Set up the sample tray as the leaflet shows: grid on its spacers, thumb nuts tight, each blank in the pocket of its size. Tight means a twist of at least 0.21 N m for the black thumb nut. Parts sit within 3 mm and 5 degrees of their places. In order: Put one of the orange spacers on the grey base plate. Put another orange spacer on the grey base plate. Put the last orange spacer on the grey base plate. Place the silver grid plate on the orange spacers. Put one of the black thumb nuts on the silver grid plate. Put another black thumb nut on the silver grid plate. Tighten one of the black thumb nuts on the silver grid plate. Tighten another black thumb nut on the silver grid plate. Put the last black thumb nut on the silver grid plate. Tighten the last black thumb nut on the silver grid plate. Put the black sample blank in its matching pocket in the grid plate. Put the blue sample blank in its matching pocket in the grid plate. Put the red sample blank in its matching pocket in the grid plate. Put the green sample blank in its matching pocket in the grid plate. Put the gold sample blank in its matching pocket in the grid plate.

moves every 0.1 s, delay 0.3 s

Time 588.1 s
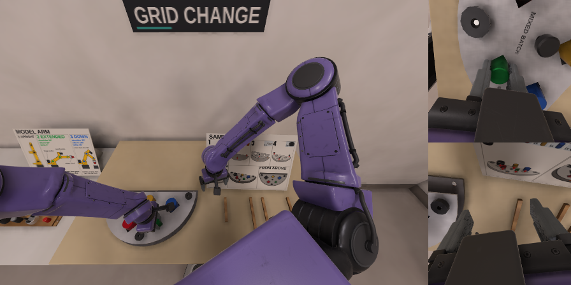C548 R500661322500600500596500529094e556543327 L440674286500600500491500600029e421540264

hold
L500495500
L500486500
L497473498
L491461496
L479456491500500500540
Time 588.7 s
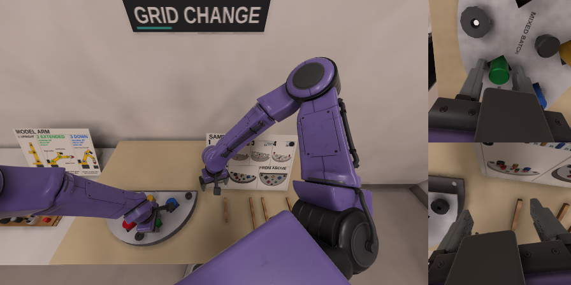C548 R500661322500600500596500529094e556543327 L440673286500600500491500600047e421539263

L463459485500500500540
L450466480500500500540e461479446
L442474476499500500511e462485445
L439479475e465490444
L438482474e468494444
